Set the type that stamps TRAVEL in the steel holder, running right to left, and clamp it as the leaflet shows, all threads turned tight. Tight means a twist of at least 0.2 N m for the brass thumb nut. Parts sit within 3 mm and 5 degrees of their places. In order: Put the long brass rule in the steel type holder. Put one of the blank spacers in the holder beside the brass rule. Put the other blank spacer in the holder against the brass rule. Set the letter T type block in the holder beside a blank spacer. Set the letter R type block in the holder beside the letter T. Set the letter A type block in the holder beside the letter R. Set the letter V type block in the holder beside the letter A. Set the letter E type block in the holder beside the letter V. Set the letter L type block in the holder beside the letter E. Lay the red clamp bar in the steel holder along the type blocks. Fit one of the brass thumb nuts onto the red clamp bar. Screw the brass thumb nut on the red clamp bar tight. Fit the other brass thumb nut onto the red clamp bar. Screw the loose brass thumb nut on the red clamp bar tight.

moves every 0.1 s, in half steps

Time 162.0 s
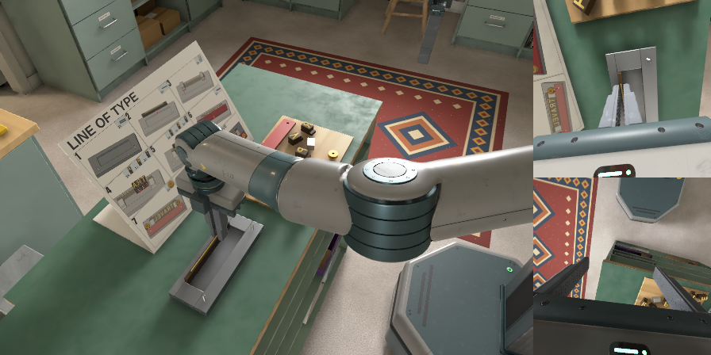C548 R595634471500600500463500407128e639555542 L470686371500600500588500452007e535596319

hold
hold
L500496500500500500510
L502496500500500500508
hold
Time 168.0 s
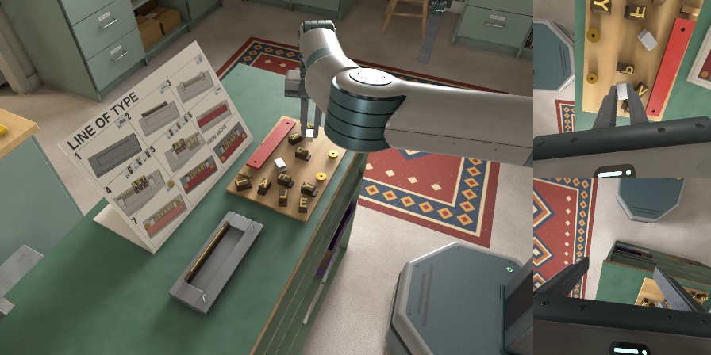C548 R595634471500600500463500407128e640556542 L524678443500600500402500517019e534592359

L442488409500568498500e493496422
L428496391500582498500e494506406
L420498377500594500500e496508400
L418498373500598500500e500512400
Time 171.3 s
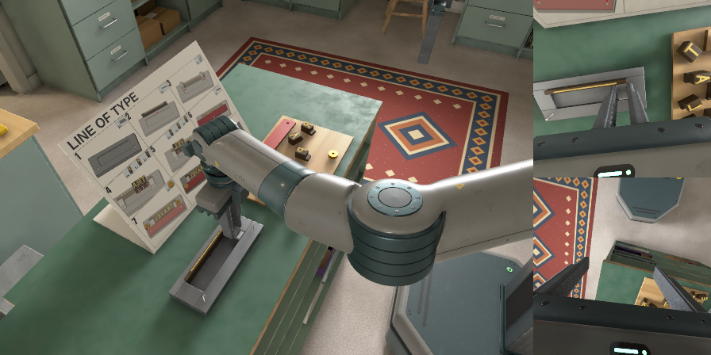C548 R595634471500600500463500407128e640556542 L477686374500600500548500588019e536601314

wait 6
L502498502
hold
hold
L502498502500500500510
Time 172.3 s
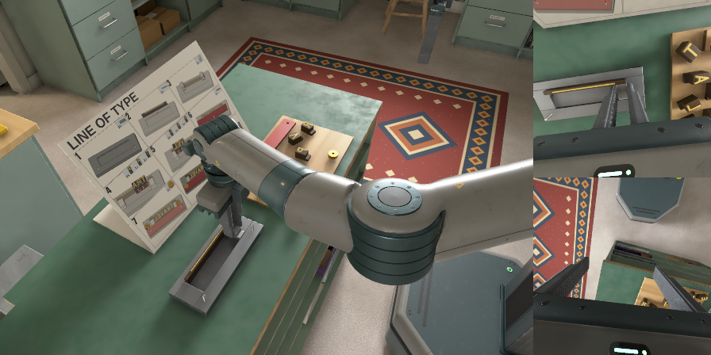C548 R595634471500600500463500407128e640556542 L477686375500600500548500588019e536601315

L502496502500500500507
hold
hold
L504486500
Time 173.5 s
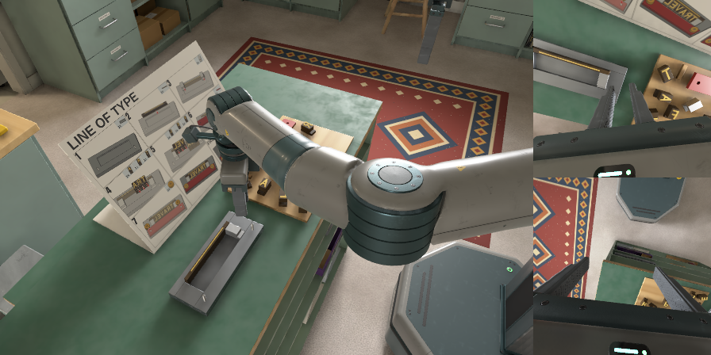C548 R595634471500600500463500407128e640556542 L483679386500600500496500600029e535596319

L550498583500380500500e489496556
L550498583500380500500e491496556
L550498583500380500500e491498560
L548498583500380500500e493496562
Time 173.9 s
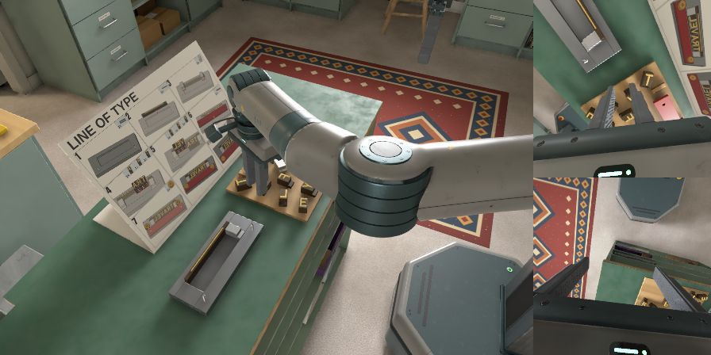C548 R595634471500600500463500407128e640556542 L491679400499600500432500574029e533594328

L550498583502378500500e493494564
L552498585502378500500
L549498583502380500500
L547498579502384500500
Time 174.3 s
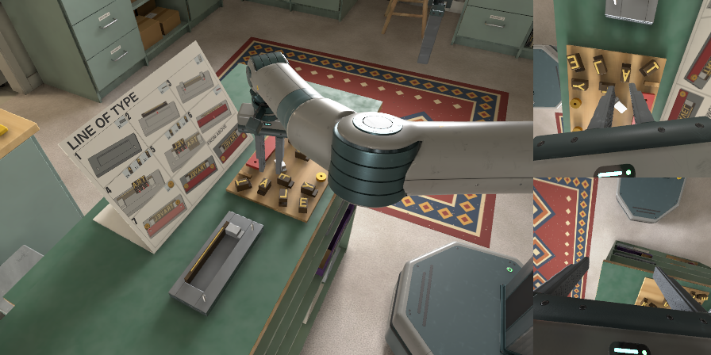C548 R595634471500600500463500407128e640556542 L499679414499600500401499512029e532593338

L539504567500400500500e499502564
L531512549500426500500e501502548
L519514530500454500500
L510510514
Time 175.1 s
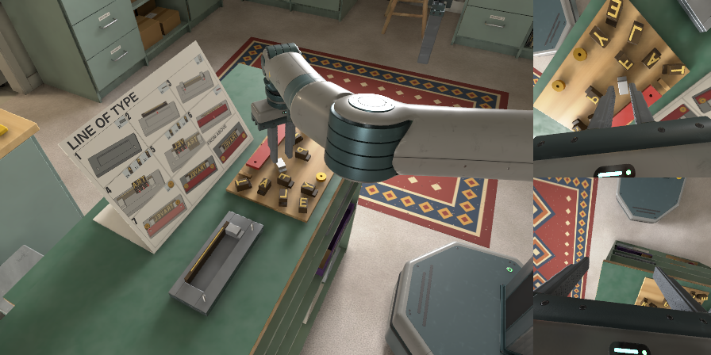C548 R595634471500600500463500407128e640556542 L505681425499600500408499460029e532593346

L502500498
L500510496
L498522496
L498530496500500498500
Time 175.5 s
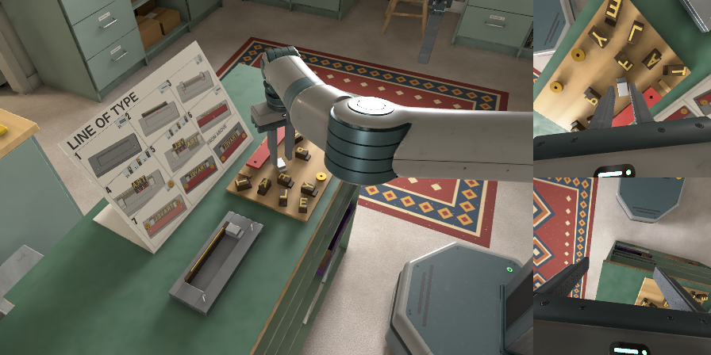C548 R595634471500600500463500407128e640556542 L505683425499600500408500460029e532595346

L500532498
L502522498
L502512498
hold
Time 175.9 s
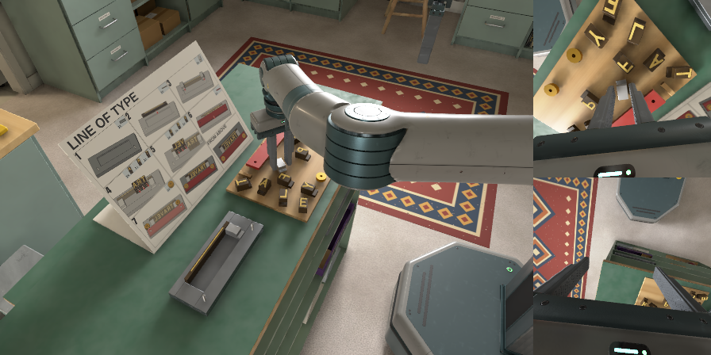C548 R595634471500600500463500407128e640556542 L504687425501600500408501460029e532598347

hold
L502498498500500502471
hold
hold
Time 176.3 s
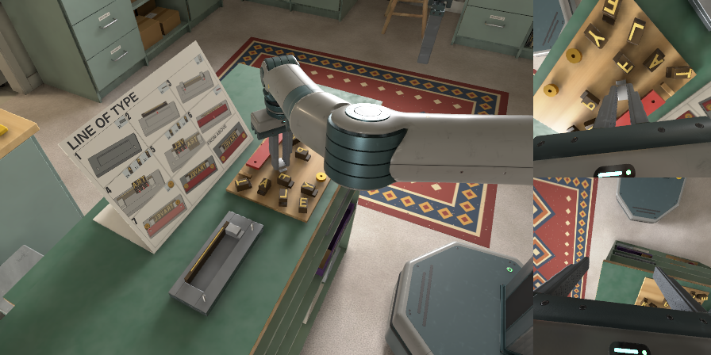C548 R595634471500600500463500407128e640556542 L504687424500600500408500460019e532598347

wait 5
L502498498
L502500496
hold
hold
hold
L500478498
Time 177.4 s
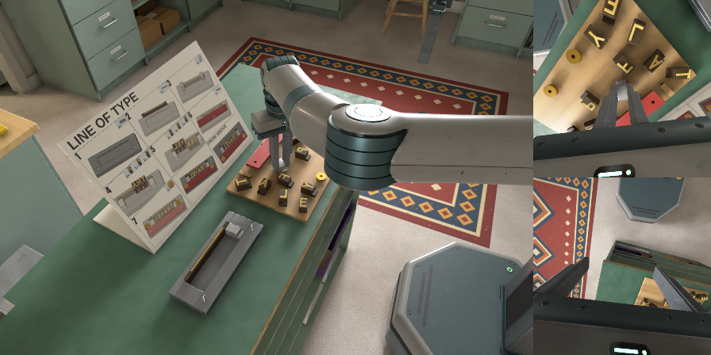C548 R595634471500600500463500407128e640556542 L504687424500600500408500460019e532598346

L500458496
L496436488500498500500
L490434474500494500500e502464480
L473448446500488500500e501472462
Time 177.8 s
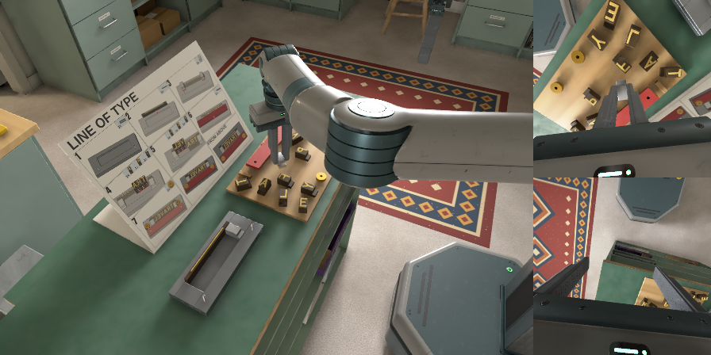C548 R595634471500600500463500407128e640556542 L504679423499600500409500459019e532593344

L458470417500480498500e503482442
L444488391500474498500
L434498373500470500500
L430500365500468500500
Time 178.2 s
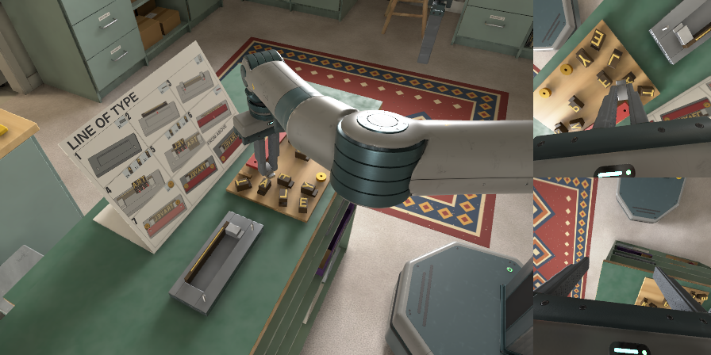C548 R595634471500600500463500407128e640556542 L497676410500600500414500450019e533591332

L430498363500468500500e511508422
L432498363500468500500e513506428
L432498363498468502500e513502438
L431498363498468502500e513508444
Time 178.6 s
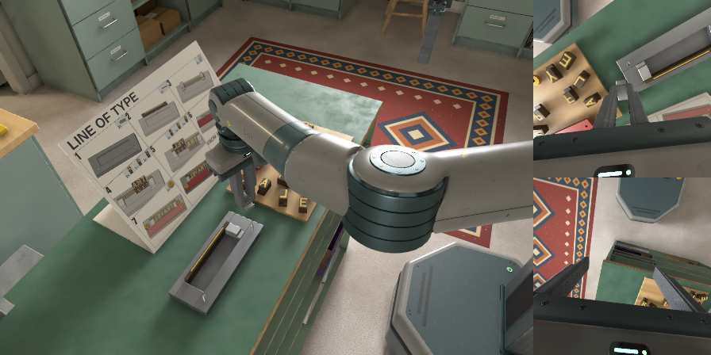C548 R595634471500600500463500407128e640556542 L483676384501600501426501432019e535592318

L430498365498468502500e511512454
L430496365500468500500e511510462
L432498365500468500500
L436500373500470500500
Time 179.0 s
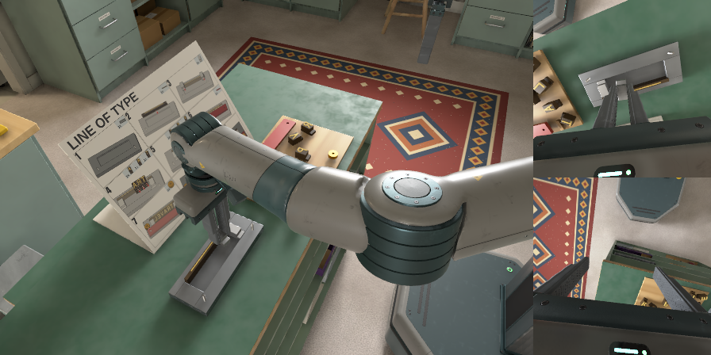C548 R595634471500600500463500407128e640556542 L470676361501600501440501420019e537593310

L442504385498474502500
L456514415498480502500
L473522444498488502500
L487520472498494502500
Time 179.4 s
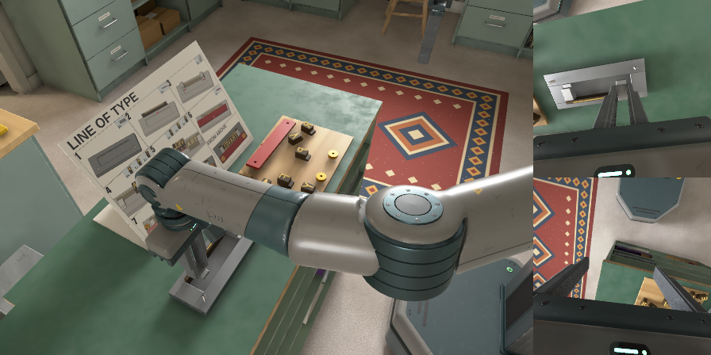C548 R595634471500600500463500407128e640556542 L462678346501600501451501413019e538597308

hold
hold
hold
hold
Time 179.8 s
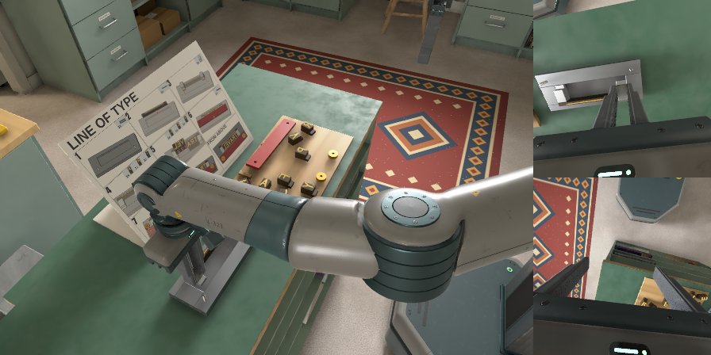C548 R595634471500600500463500407128e640556542 L461680343500600500452500412019e538598308

hold
L504496502
L504496504
hold
L504496502
hold
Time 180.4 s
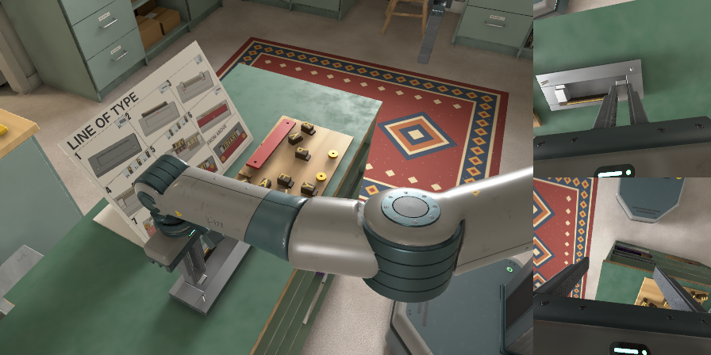C548 R595634471500600500463500407128e640556542 L461680344500600500452500412019e538598308

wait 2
L506496498
L508500496
L508510496
L506520498
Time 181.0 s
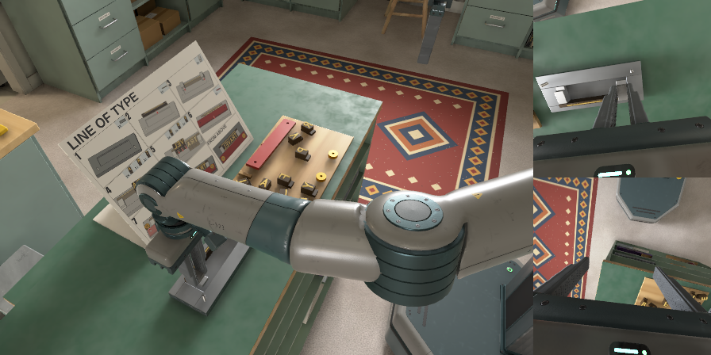C548 R595634471500600500463500407128e640556542 L462681343500600500452500412019e538598307

L504522500e494508512
L500516502
L500510500
L500508500
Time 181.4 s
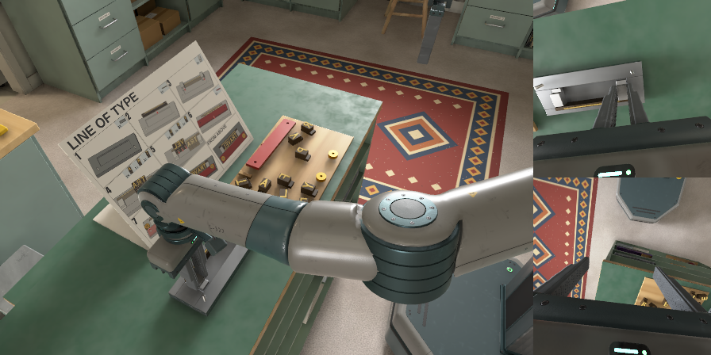C548 R595634471500600500463500407128e640556542 L461684343500600500452500412019e538599308

L502510500
L502510500
L502506498
L502502498
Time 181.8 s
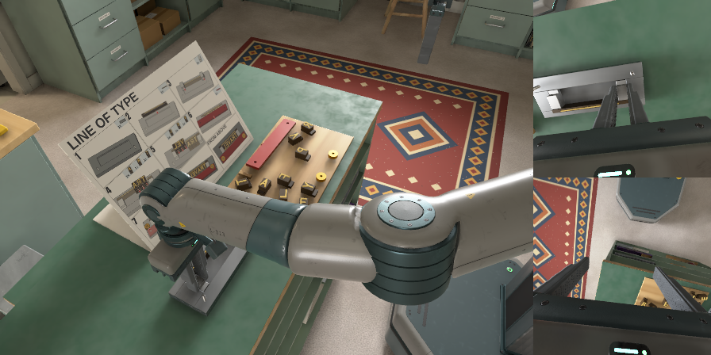C548 R595634471500600500463500407128e640556542 L461686343500600500452500412019e538600308

hold
hold
L502498498500500500510
L502498498500500500507
hold
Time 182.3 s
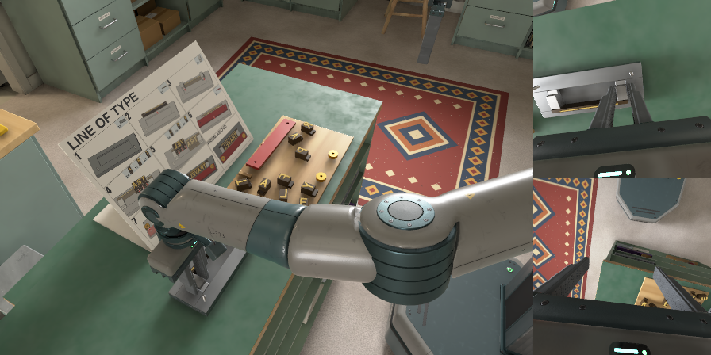C548 R595634471500600500463500407128e640556542 L461686343500600500452500412026e538600308

hold
L504486502
L504468502
L506454510500496500500
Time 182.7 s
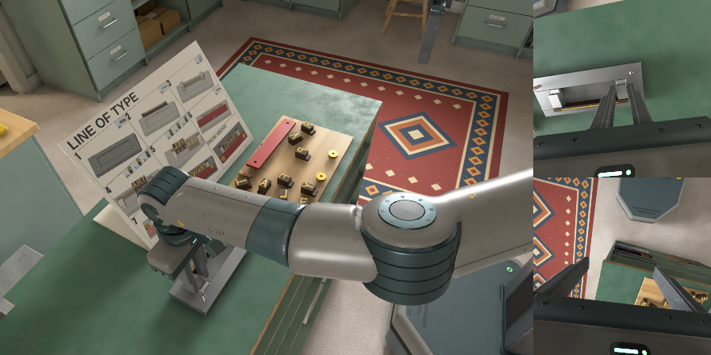C548 R595634471500600500463500407128e640556542 L461684343500600500452500412026e538599308

L508454524500490500503
L517466552500482500500
L528482586500470500500
L536492613500460500500e487488546
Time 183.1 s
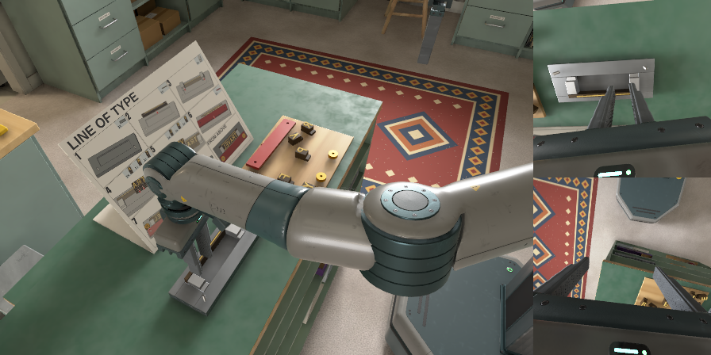C548 R595634471500600500463500407128e640556542 L464679352500600500463500407029e537596309

L542496635500454500500e483486562
L547496643500450500500
L549498647500448500500
L549496649500446500500
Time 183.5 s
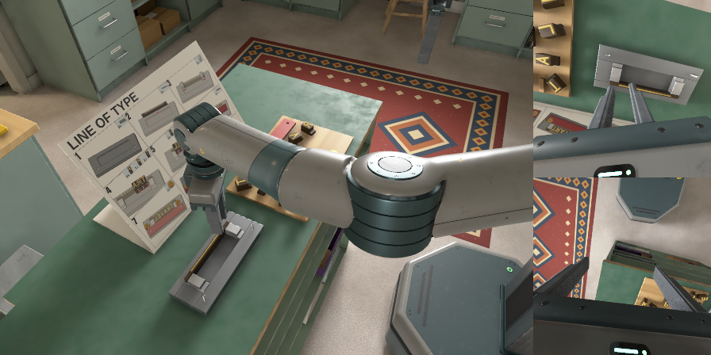C548 R595634471500600500463500407128e640556542 L471679376500600500492500400029e535594319

L547498649500448500500e484498598
L547498643500450500500e488494600
L542500633502452500500
L536504611502460500500
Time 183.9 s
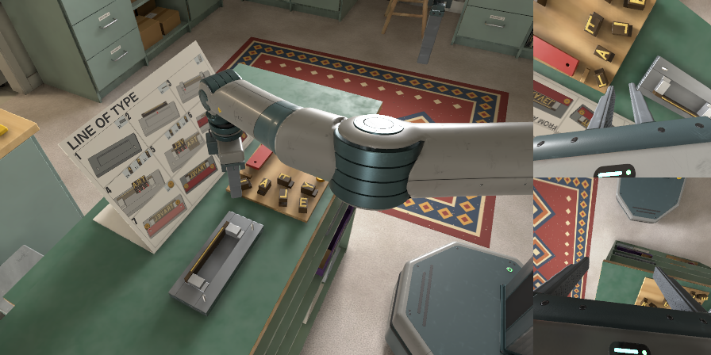C548 R595634471500600500463500407128e640556542 L478679400500600500521500402029e533593334

L527512580502470500500
L519514548500482500500
hold
hold
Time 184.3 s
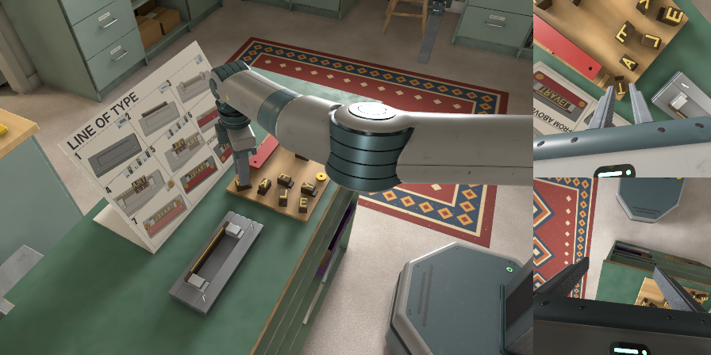C548 R595634471500600500463500407128e640556542 L481681408500600499531499405029e532594343

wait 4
L502500498
hold
L502498496
hold
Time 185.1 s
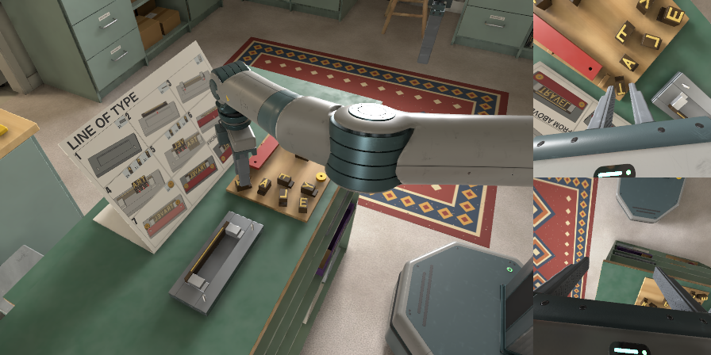C548 R595634471500600500463500407128e640556542 L481681408500600500531500405029e532594342

hold
hold
L500508502
L498516504502498500500
L498524504
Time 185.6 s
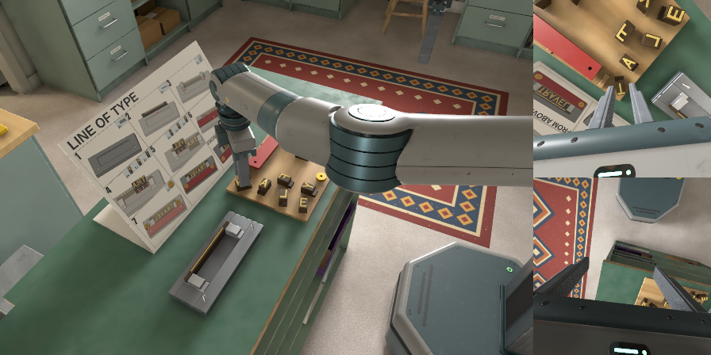C548 R595634471500600500463500407128e640556542 L481682408500600500531500405029e532595343

L498522502
L500516500
hold
hold
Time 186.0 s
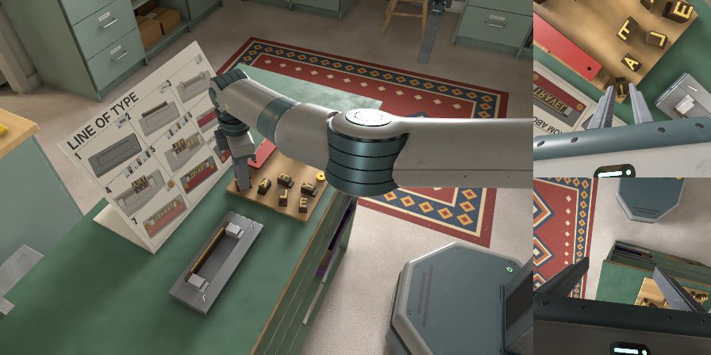C548 R595634471500600500463500407128e640556542 L480686409500600500532500405029e532597343

hold
L502498498500500500471
hold
hold
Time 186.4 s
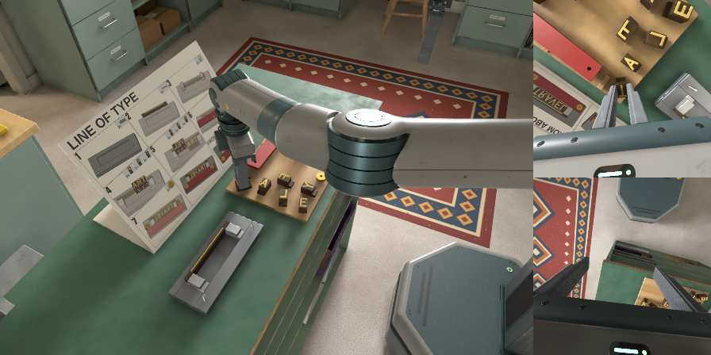C548 R595634471500600500463500407128e640556542 L480686409500600500532500405019e532597343

hold
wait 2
L502476500
L502452496
L500434486500508502500
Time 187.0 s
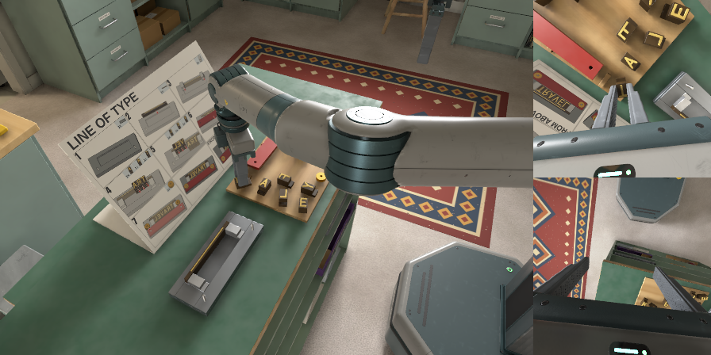C548 R595634471500600500463500407128e640556542 L480683409500600500532500405019e532596343

L499432468500518502500
L495452438500536500500
L488472406500554500500e505486432
L484490376500574498500
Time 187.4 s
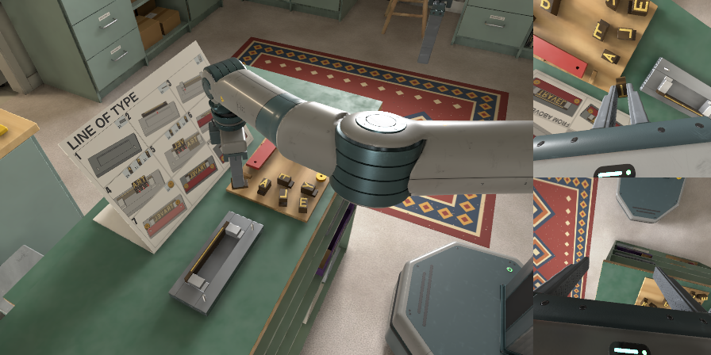C548 R595634471500600500463500407128e640556542 L479674398499600500510500400019e533592334

L481498356500584500500
L483500356500584500500
L486504370500576500500
L490514406498556500500e513510448
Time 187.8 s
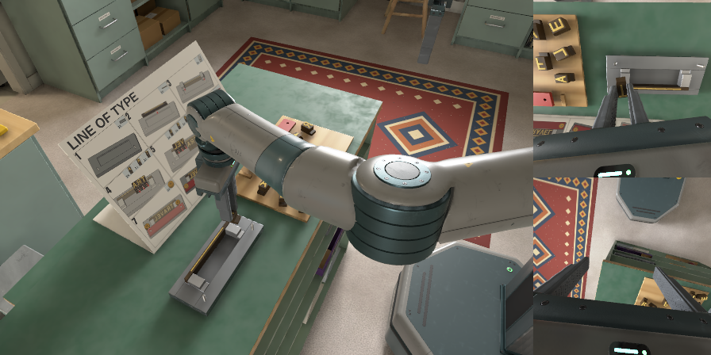C548 R595634470500600500463500407128e640556542 L476675375500600501463501407019e535593316

L495522440498538500500
L499518472
L502508488
hold
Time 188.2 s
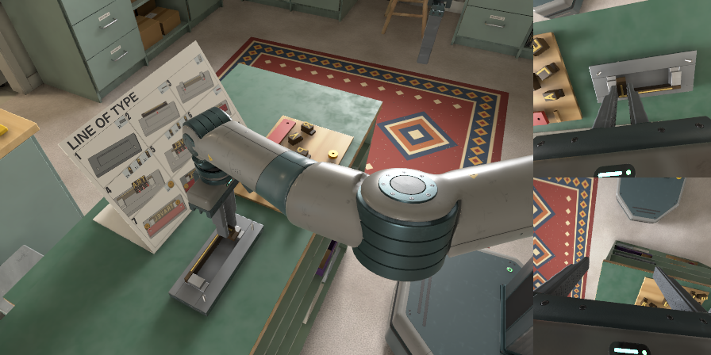C548 R595634471500600500463500407128e640556542 L475678369500600500452500412019e537594312

hold
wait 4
L502496504
hold
hold
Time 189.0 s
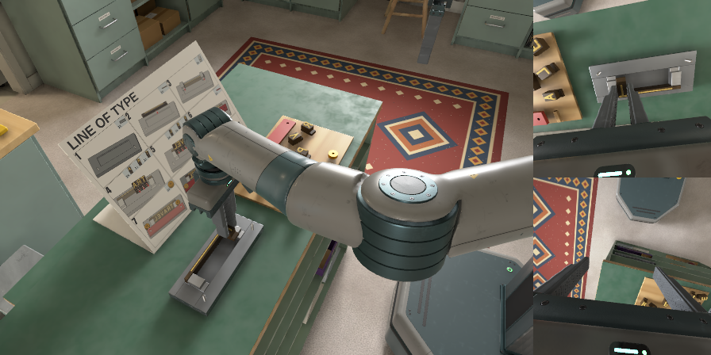C548 R595634471500600500463500407128e640556542 L475678370500600500453500412019e537594312

hold
hold
Re494496504 L504510500e496502510
L504522500
L502524500
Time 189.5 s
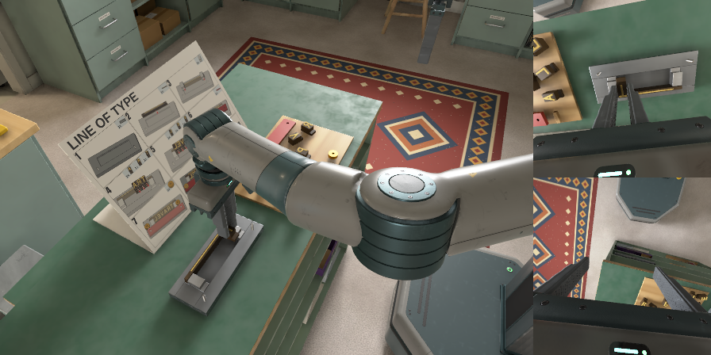C548 R595634471500600500463500407128e640555542 L475680370500600500453500412019e536594313

L500518502
L500512502
L502508502
L502508500
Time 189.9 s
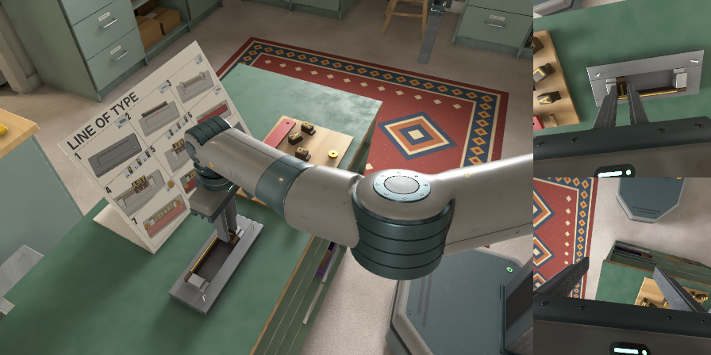C548 R595634471500600500463500407128e639555542 L475683370500600500452500412019e536595313

L502508500
L502506502
L504502504
hold
